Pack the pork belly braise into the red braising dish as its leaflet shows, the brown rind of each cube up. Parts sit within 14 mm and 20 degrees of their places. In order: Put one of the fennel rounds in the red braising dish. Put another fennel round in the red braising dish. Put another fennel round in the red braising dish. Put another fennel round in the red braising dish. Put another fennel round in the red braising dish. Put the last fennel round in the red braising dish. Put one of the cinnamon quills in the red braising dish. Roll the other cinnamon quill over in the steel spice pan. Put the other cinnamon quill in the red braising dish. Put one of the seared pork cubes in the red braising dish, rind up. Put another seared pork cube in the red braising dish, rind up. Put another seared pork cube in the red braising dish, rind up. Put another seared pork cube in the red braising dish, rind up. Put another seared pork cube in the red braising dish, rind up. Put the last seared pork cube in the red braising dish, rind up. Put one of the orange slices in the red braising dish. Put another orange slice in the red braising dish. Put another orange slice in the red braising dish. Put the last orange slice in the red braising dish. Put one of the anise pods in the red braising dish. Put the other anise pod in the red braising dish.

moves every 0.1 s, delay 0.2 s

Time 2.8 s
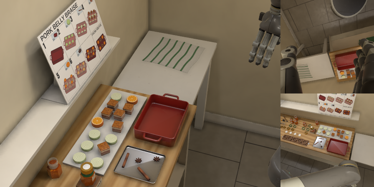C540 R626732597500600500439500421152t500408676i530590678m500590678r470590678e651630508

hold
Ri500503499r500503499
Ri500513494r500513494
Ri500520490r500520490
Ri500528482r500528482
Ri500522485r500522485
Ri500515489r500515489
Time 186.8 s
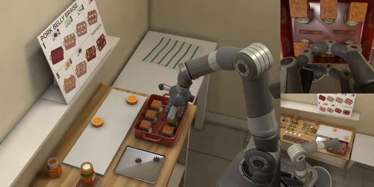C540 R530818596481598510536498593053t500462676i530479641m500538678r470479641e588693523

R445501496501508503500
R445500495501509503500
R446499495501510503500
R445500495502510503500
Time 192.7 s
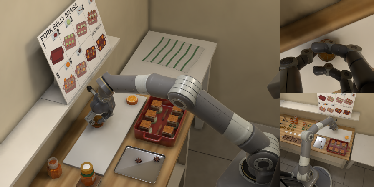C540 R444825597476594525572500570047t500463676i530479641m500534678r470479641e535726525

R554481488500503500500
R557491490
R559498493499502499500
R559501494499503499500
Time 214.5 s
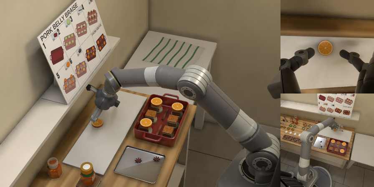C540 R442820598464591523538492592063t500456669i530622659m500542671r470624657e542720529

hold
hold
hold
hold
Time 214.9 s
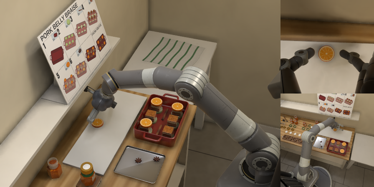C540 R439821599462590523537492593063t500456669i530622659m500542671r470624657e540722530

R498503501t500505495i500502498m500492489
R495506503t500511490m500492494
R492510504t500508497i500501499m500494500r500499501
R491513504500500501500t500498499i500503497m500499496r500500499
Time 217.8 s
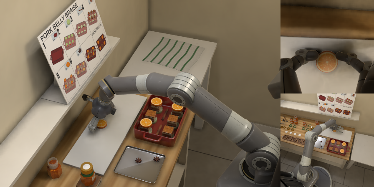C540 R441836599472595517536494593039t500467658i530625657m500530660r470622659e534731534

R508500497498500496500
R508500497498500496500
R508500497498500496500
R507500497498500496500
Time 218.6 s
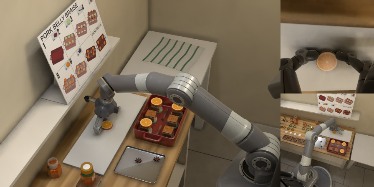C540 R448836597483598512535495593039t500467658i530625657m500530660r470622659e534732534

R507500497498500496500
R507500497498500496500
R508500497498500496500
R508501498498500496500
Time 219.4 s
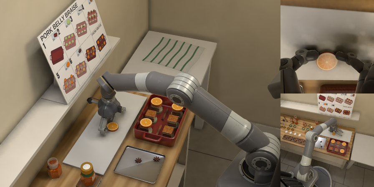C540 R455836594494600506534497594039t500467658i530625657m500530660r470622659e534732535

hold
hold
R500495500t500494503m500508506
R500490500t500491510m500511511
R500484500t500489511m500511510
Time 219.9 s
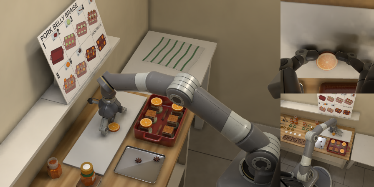C540 R456836594495600505534497594039t500467658i530625657m500530660r470622659e534732535

R500480500t500493508
R502476499500499499500t500495504
R505475498499498498500t500498501
R508480496499497497500t500498501
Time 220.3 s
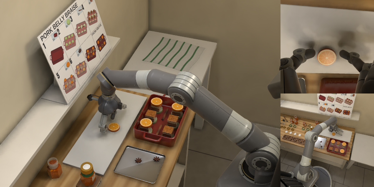C540 R456830594495600505534497594062t500457668i530625657m500542671r470622659e535730534

R511487496499495496500t500501499
R511493495499496497500
R510497496499498498500
hold
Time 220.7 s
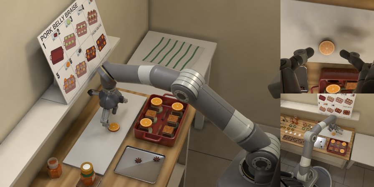C540 R459821592498600504529496596065t500454671i530625657m500543671r470622659e538726533

hold
R500501500500500499500
hold
R500501500
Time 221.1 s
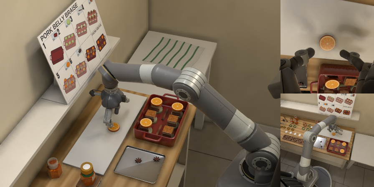C540 R462821591500600503527497596063t500456669i530625657m500543671r470622659e539725533

R499509501
R499518502
R499524502500499499500
R499524501
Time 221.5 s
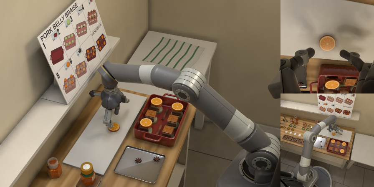C540 R462822591501600503527496596063t500456669i530625657m500543671r470622659e538726533

R499520501
R500514500
R500507500
hold
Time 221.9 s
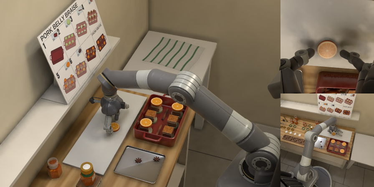C540 R461832592502600503526496596063t500456669i530625657m500543671r470622659e535730534

hold
R501507500t500504495m500495493r500502498
R500511500t500505493
R501515500t500504493m500495492
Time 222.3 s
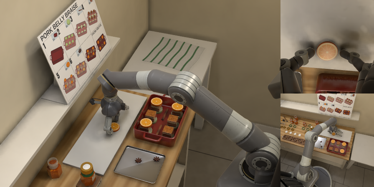C540 R461833592501600503526497596063t500456669i530625657m500543671r470622659e535730535

R501515502t500503496m500496494r500503497
R502513503t500502498m500496496
Rt500502499m500500499
Rt500502506i500497502m500495500r500503498
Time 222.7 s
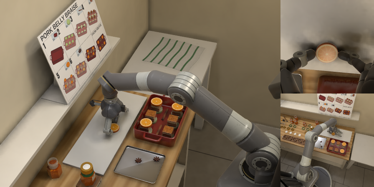C540 R461836591500600502526498596052t500460660i530625657m500536663r470621660e534731535

Rt500502508i500495504m500495500r500501499
Rt500504505i500493506m500491497r500499501
Rt500504502i500494505m500491496r500496503
Rt500505500i500493506m500490495r500494505
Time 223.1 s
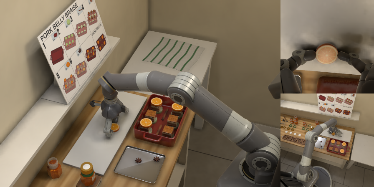C540 R461836591500600502526498596050t500461660i530622659m500535662r470622659e534731535

R502504502t500507498i500493505m500489496
R502496503t500507498i500492505m500489496r500493505
R501483502i500493505m500490497r500493505
R500468499t500505498i500492505m500493498r500492505
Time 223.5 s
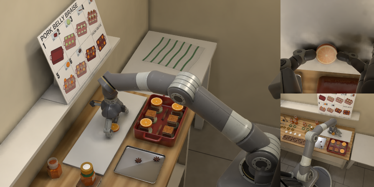C540 R461836591501600502526498596047t500462660i530615665m500532660r470617664e535731535

R505458498500499500500t500503499i500492505m500495499r500492505
R514456498500497500500t500502500i500495503m500497500
R531469495500494500500t500501500i500498501m500498500r500496502
R546485491500492500500i500504498m500499500r500501499
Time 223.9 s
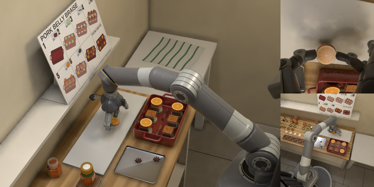C540 R462824591501600503526497597044t500463660i530605671m500530659r470608670e538726533

R553495489500490499500t500501500i500507495r500505497
R554498489500489499500i500509494m500499500r500508495
R554499489499488499500i500509494r500509494
R554500490499488499500i500508494m500499500r500508494
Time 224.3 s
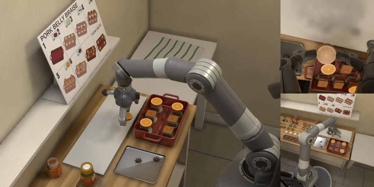C540 R480816588500600504514496599045t500462660i530606671m500531660r470607670e552711528

R554500490500488499500i500507495r500507495
R553501489500489499500t500501500i500505496m500499499r500505496
R550504489500491499500i500504497r500504497
R544508491499492499500i500503498
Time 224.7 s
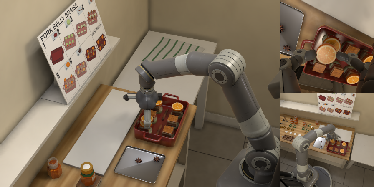C540 R503816583499600504496496600046t500462660i530616664m500532661r470616664e570699524

R533509494499495499500i500502498r500502498
R522507496500497499500
R511504498i500501499
Ri500503497r500500501
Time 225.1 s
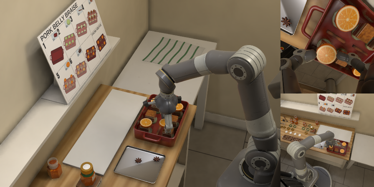C540 R523818579499600503484497599047t500462660i530622660m500532660r470620661e583694521

Rr500499501
R500500500i500503497m500498499r500498502
R500501500r500497502
R500506500i500504497m500497499
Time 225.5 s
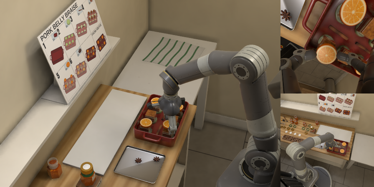C540 R525820578499600504482496598047t500462660i530617663m500532660r470621660e584693521

R500512499t500501499r500498502
R500513499i500503497r500498502
R500511500i500501499
R500506500r500499501
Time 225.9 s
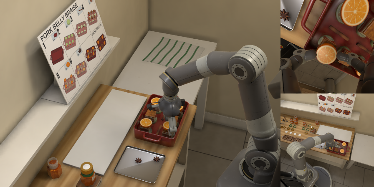C540 R525822578499600503482497598047t500462660i530618663m500532660r470618662e583694521

R500502500
Rr500501499
R500500500i500504497r500503498
Rt500501500i500503498m500499500r500502498
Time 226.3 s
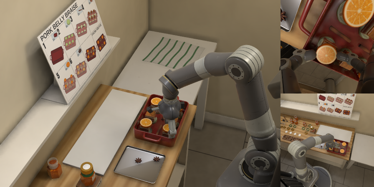C540 R525825578499600503482497598047t500462660i530616664m500532660r470617664e581694522

Ri500501499r500501500
R500499500501500500500t500499501i500498502m500501500r500499501
R500497500502500500500t500498504m500502500
R500496499t500497505m500504502
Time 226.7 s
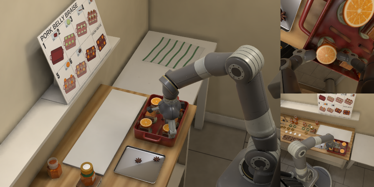C540 R525825578499600504482496598047t500462660i530617664m500532660r470619662e581694522

R500495500501500500500t500495508m500505505r500499501
R500495501502500500500t500495507i500505496m500508511r500503498
Rt500496505i500507495m500506509r500505496
R500499499t500499502i500507494r500505495
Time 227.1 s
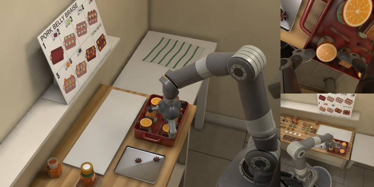C540 R525823578499600506482494598056t500457667i530616664m500537664r470618663e582694521

Rt500498501r500505495
Rt500500499i500504496
R500498500t500502498
R499488499i500504497
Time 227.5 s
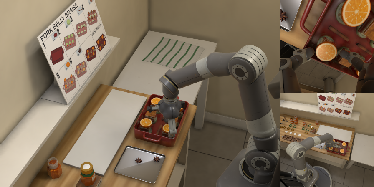C540 R525823578499600507482493598065t500454671i530622660m500542671r470622659e583694520

R496478496i500503497r500501499
R486476484500497500500i500504496
R474480471499494500500i500502498
R465488461499492500500i500501499
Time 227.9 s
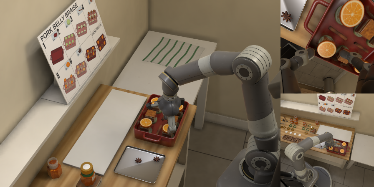C540 R524816577499600507482493598063t500456669i530623658m500542671r470624657e586693519

R461496457500490500500
R459502456500490500500
R460507456500490500500
R465518461500490500500
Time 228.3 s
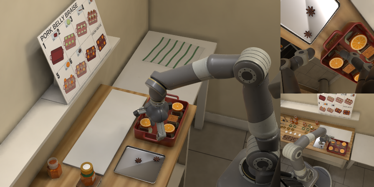C540 R508812559498600507469493595062t500457669i530625657m500542671r470625657e585692515

R473528469499492500500
R481529479499495500500
R488522487499497501500
R495511494
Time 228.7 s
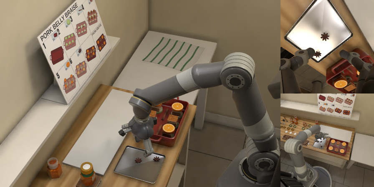C540 R494821544499600506457494590062t500457669i530625657m500542671r470625657e574696514

R499503499500499501500
hold
hold
R500510501500501501500t500501498m500496494
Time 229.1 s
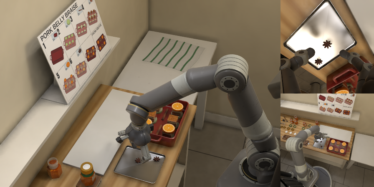C540 R491825541498600506454494589062t500457669i530625657m500542671r470625657e569698514

R500520502t500509492m500488489
R499521502t500511492m500498500
R500517501t500504498i500497503m500496501r500497503
R500513501500500501500t500498499i500500501m500498496r500500501
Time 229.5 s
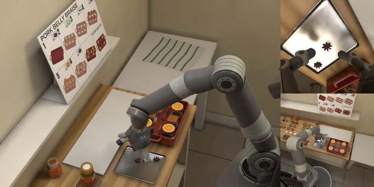C540 R491831542497600506455493589050t500461665i530625657m500534664r470625657e567699514

R500511500t500503496m500498493
R500511500t500499495i500501499m500500494r500501499
R500510500t500500497m500499498
R500506501t500500499m500497499
